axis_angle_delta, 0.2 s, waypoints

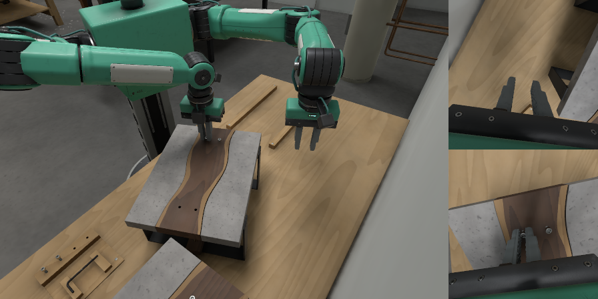R 504 4 943, 0 0 -100, 72 70 0, 8. L 730 168 993, 0 0 -100, -66 -75 -1, 26. Base. Camera 1068 -246 1471, -63 34 -69, 52 85 -5

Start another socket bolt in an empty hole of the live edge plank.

right position: 0.1 0.0 -0.1; rotation: 0.00 0.00 -1.00 29.0; gripper: 0.0
left position: 0.0 0.0 0.0; rotation: 1.00 0.00 -0.01 0.1
base: 0.0 0.0 0.0
